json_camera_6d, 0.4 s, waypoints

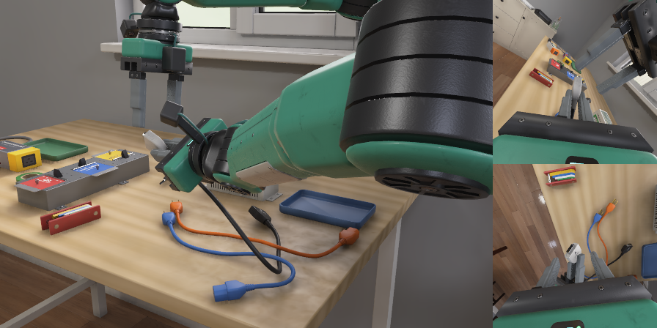R -145 -73 778, -7 98 17, 59 -10 80, 62. L -133 -22 777, -63 -8 77, 60 -68 42, 13. Camera 392, 0 -95 -30
{"right": {"position": [-0.145, -0.073, 0.778], "rotation": [-0.806, -0.160, 0.570, 0.588, -0.100, 0.803], "gripper": 0.062}, "left": {"position": [-0.133, -0.022, 0.777], "rotation": [-0.492, -0.728, -0.477, 0.597, -0.681, 0.424], "gripper": 0.013}}

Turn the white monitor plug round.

{"right": {"position": [-0.142, -0.072, 0.778], "rotation": [-0.584, -0.208, 0.785, 0.810, -0.084, 0.581], "gripper": 0.062}, "left": {"position": [-0.134, -0.021, 0.776], "rotation": [0.125, -0.992, 0.018, 0.766, 0.108, 0.634], "gripper": 0.000}}
